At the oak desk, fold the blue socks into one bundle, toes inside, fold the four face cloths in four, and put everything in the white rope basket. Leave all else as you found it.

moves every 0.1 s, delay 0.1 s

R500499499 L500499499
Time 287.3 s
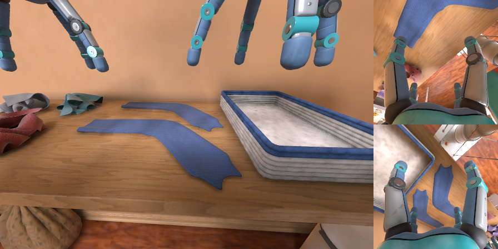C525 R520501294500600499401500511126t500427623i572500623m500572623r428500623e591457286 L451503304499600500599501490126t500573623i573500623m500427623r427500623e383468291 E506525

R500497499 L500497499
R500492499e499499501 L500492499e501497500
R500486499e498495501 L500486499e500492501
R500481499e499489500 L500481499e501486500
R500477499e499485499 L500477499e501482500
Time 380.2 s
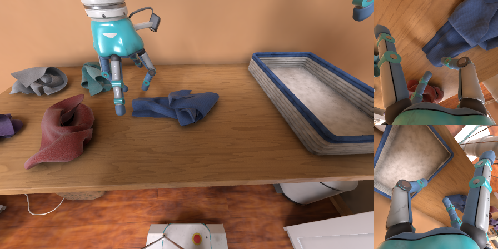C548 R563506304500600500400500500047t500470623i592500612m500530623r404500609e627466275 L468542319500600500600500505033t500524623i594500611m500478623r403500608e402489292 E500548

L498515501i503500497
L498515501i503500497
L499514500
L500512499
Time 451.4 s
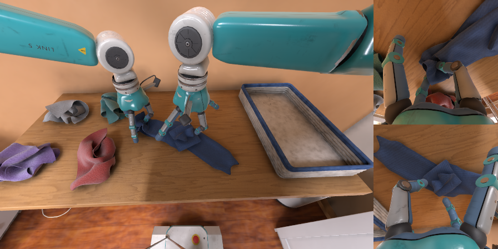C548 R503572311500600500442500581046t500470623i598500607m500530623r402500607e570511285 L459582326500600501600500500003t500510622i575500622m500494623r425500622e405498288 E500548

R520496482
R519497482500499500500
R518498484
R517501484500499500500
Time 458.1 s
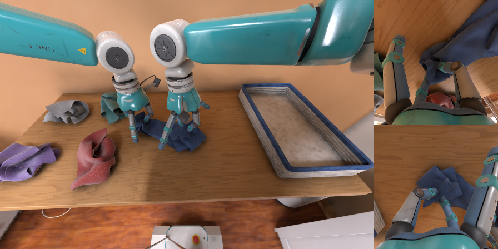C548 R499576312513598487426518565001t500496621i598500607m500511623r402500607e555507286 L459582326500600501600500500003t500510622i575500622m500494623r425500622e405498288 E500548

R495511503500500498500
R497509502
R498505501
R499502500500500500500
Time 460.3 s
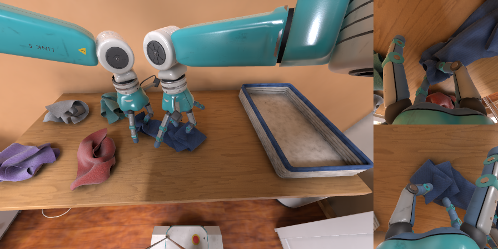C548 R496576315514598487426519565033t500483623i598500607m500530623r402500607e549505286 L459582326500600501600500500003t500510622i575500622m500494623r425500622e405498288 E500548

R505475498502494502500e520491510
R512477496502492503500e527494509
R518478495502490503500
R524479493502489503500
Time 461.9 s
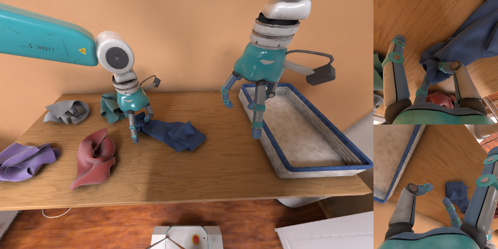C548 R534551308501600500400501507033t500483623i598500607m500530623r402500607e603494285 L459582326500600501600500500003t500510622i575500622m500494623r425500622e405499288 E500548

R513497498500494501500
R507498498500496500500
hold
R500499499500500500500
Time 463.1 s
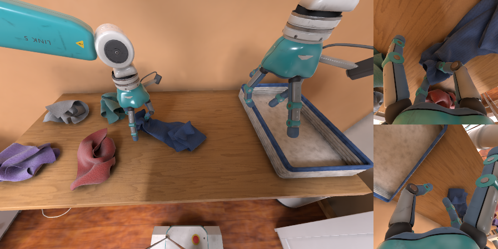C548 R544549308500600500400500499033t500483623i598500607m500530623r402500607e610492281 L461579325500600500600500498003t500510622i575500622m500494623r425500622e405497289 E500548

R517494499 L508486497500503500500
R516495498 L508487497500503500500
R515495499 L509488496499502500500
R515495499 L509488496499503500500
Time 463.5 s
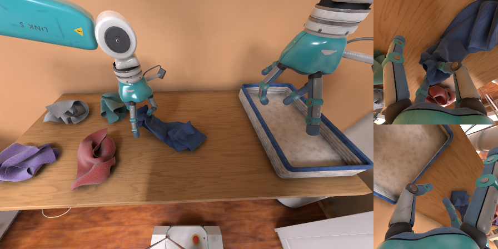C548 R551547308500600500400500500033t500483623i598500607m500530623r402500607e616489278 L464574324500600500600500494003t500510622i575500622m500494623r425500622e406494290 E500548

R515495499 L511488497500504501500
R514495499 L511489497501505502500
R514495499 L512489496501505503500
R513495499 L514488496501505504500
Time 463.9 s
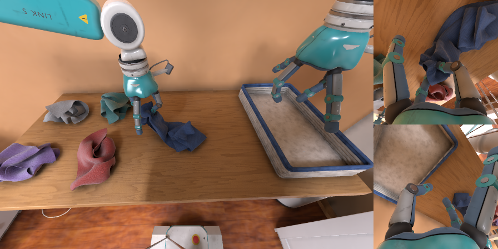C548 R557546308500600500400500500033t500483623i598500607m500530623r402500607e621487275 L469569323498600500599502488003t500510622i575500622m500494623r425500622e409492292 E500548

R513495499 L515488496501505504500
R513495499 L516489496501506503500
R512495499 L516490495501506503500
R512495499 L516491496501506503500
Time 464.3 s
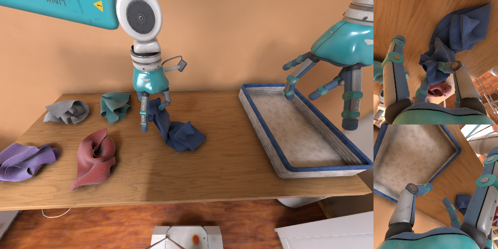C548 R563544308500600500400500500033t500483623i598500607m500530623r402500607e624485271 L475565322493600502598508479003t500510621i575500622m500494623r425500622e415490294 E500548

R512496499 L515493496500505503500
R512497499 L516494495500505504500
R511497499 L516496494501506504500
R511496499 L515498493502506504500
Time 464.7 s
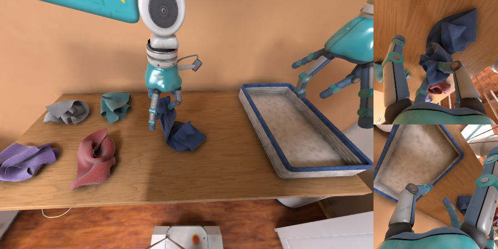C548 R568543308499600500400499500033t500483623i598500607m500530623r402500607e628482268 L482562320488599503595513472003t500509621i575500622m500494623r425500622e423488296 E500548

R511496499 L515500493503506505500
R511497499 L515501492503507505500
R511498499 L516503491502507505500
R511498499 L515504491502506505500
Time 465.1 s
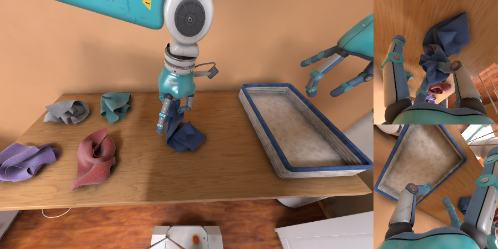C548 R573542308499600500400499500033t500483623i598500607m500530623r402500607e631480265 L490563317480598509590522462002t500509621i575500622m500494623r425500622e434488296 E500548

R510497499 L515505490503506505500
R509497499 L515505489503506505500
R509498499 L514506490503507506500
R508498500 L512507491502507506500
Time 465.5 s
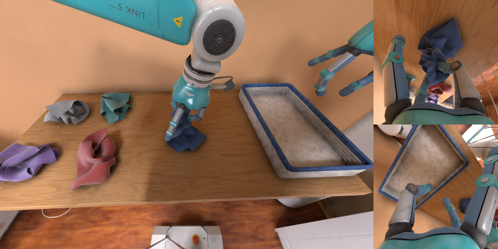C548 R577542308500600500400500500033t500483623i598500607m500530623r402500607e633479263 L495566314474596514585529456002t500509621i575500622m500494623r425500622e441489294 E500548

R507498500 L512507491502505505500
R506498499 L511507492503504504500
R505499499 L510509492503503503500
R505499499 L509510492503503503500m500542450
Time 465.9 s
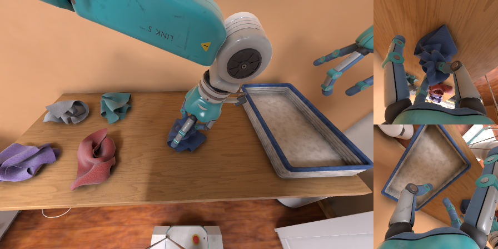C548 R580541308500600500400500500033t500483623i598500607m500530623r402500607e634478261 L500569311468593520579537451002t500509621i575500622m500494623r425500622e451491292 E500548

R504499499 L509512492502503504500
R504499499 L509512493502503504500
R504499499 L507510494502503503500
R503498499 L504507495502502502500t500471475
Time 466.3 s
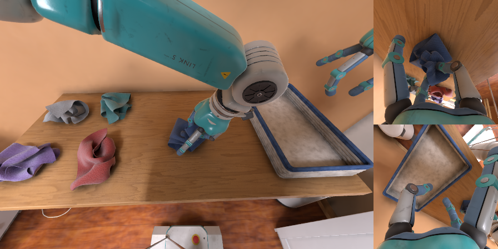C548 R582542308499600500400499500033t500483623i598500607m500530623r402500607e635477260 L504575308464590524575543449002t500509621i575500622m500493624r425500622e458494288 E500548

L502503497
L500500499
hold
hold
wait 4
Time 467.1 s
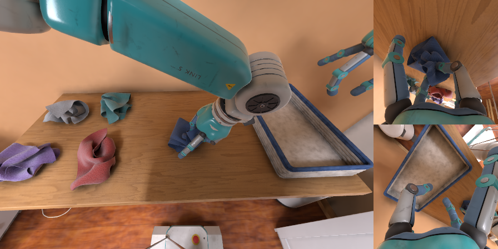C548 R582541308499600500400499500033t500483623i598500607m500530623r402500607e635477259 L505576307464589526574545449002t500509621i575500622m500493624r425500622e460495286 E500548

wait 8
L501501499498500498500
L501503499497500496500
L501504499496500495500
L501504498496500494500
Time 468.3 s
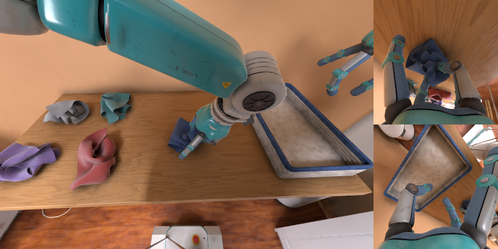C548 R582541308499600500400499500033t500483623i598500607m500530623r402500607e635477259 L505578307467592523575540448002t500509621i575500622m500493624r425500622e459496286 E500548

L501504498496500494500
L501504498497500495500
L501502498498500497500
hold
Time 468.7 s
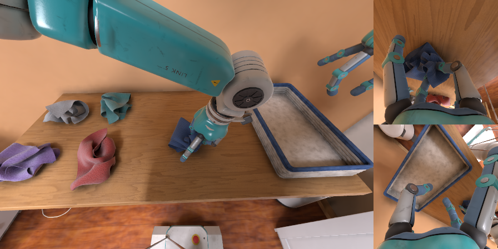C548 R582541308499600500400499500033t500483623i598500607m500530623r402500607e635477259 L506580307474595518578532446002t500509621i575500622m500494624r425500622e456497287 E500548

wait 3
Lt500495495i512500493m500521483r487500493
Lt500520502i519500488m500491500r480500488
Lt500520502i519500488r481500487
Lt500520502i515500489m500490501r486500489
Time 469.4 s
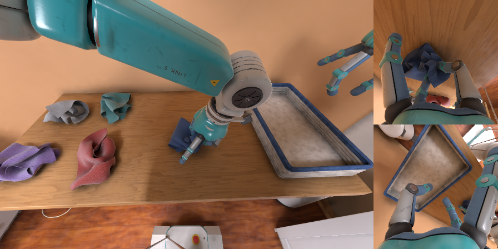C548 R582541308499600500400499500033t500483623i598500607m500530623r402500607e635477259 L506580307474595518578531446005t500513621i584500617m500495622r416500617e455497287 E500548

Lm500492502
Lr494500494
Lm500497500
hold
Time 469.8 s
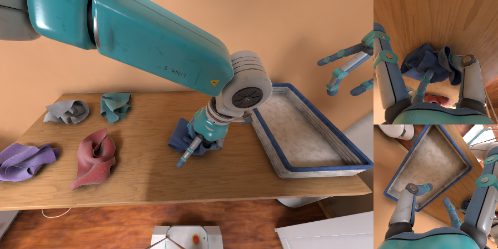C548 R582541308499600500400499500033t500483623i598500607m500530623r402500607e635477259 L506580307474595518578531446035t500533623i598500607m500485623r404500609e455497287 E500548

hold
hold
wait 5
L503496498499500499500e497503499
L506493496498500497500e497502500
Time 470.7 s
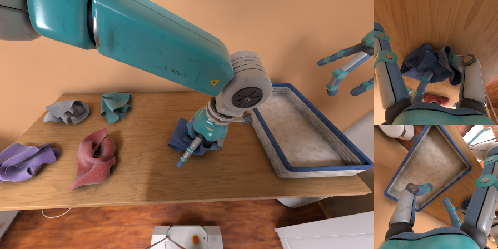C548 R582541308499600500400499500033t500483623i598500607m500530623r402500607e635477259 L506580307475595518578531446037t500533623i598500607m500483623r403500608e455497287 E500548

L506490495497500496500
L505486496497500495500
L501481497496500494500
L497477499495500493500
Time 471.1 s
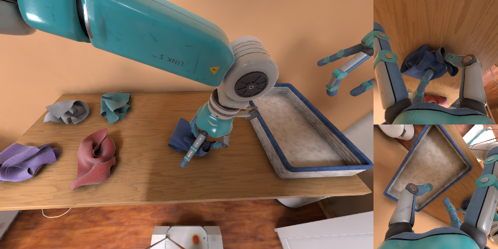C548 R580543308499600500400499499033t500483623i598500607m500530623r402500607e633478259 L506576304482598512581521445037t500533623i598500607m500483623r403500608e449497289 E500548

L494476501495500493500
L492478502496501494500
L491482501496503495500
L489485501497504497500
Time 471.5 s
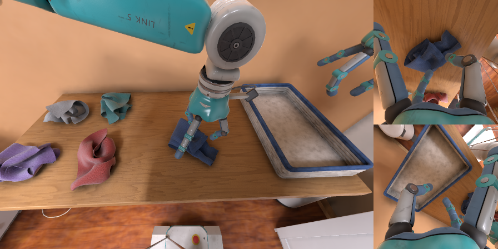C548 R580543308499600500400499499033t500483623i598500607m500530623r402500607e634478259 L504568305491599506581511443037t500533623i598500607m500483623r403500608e442494292 E500548

L485487501498505498500
L482489501499506499500
L480490501499506499500
L478490501499506499500
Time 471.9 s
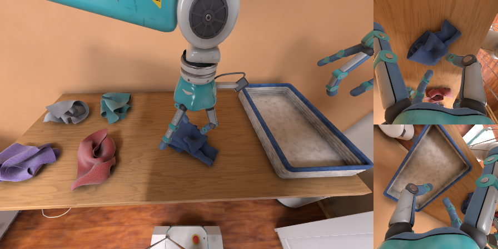C548 R580543308499600500400499499033t500483623i598500607m500530623r402500607e634478259 L496562305495600504576507435037t500533623i598500607m500483623r403500607e430490295 E500548

L476490501498505498500
L476491501498505498500
L476492501498506498500
L475492501499506499500
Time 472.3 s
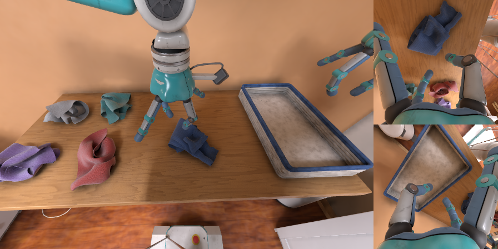C548 R580543308499600500400499499033t500483623i598500607m500530623r402500607e634478259 L487559306498600502571503430037t500533623i598500607m500483623r402500607e421487295 E500548

L476493502499505499500
L476493502498506499500
L477494502499507499500
L478494502500507499500
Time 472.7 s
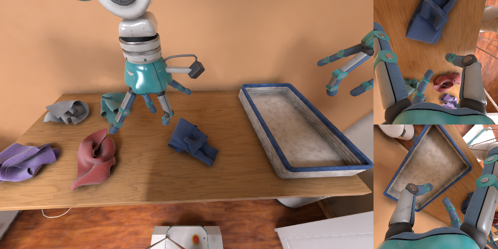C548 R580543308499600500400499499033t500483623i598500607m500530623r402500607e634478259 L476556307500600500564500424037t500533623i598500607m500483623r402500607e410485294 E500548

L479495503500507500500
R500499499 L479495503500507500500
L480496503500506500500
L483496502500505500500r498500498
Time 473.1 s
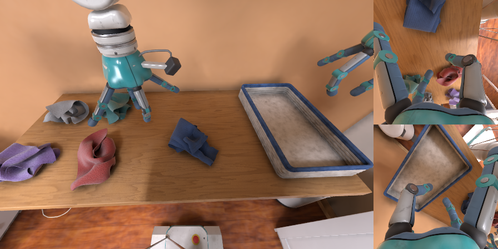C548 R580543308499600500400499499033t500483623i598500607m500530623r402500607e634478259 L467555308500600500556500417037t500533623i598500607m500483623r402500607e401482292 E500548

L487497502500504501500
L491498501500504501500
L495498500500502500500r499500499
hold
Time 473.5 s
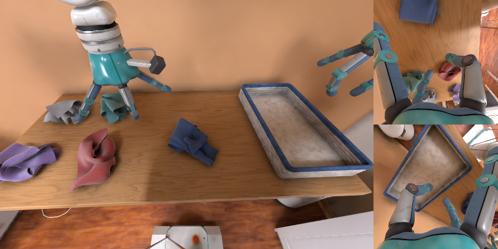C548 R580543308499600500400499499033t500483623i598500607m500530623r402500607e634478259 L462554309500600500551500414037t500533623i598500607m500483623r401500606e396480290 E500548

hold
hold
R495499499500501500500t500485500i498500502m500502500r502500502
R488500499500502500500t500483500m500504500
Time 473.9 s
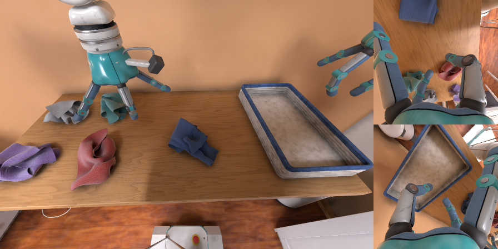C548 R580543308499600500400499500034t500483623i598500607m500530623r402500607e634478259 L462554309500600500551500414037t500533623i598500607m500483623r401500606e396480290 E500548

R482501500500503500500 L499499500
R477502500500504500500e489506515 L498498500
R473503500501504500500 L497498499
R470503500501505500500 L497497499
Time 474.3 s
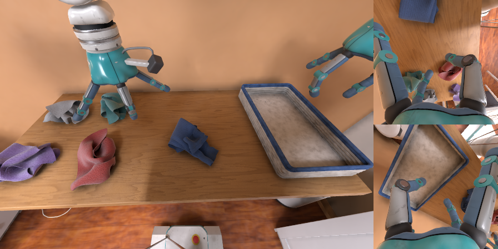C548 R570544308500600500400500505054t500466623i596500608m500533623r404500608e629482266 L461554309500600500551500414037t500533623i598500607m500483623r401500606e395480290 E500548

R468504499500505500500 L496497499
R468504500500505500500 L495497499
R468505500500505500500 L494497499
R469505500500505500500 L494497499
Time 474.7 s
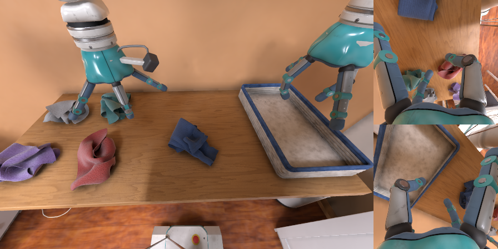C548 R558546308500600500401500512054t500466623i596500608m500534623r404500608e622486272 L459553309500600500551500414037t500533623i598500607m500483623r401500606e394479289 E500548

R469505500500505500500 L494497499
R469505500500505500500 L494497499
R469506500500505500500 L493496499
R469506500501505500500 L492496499
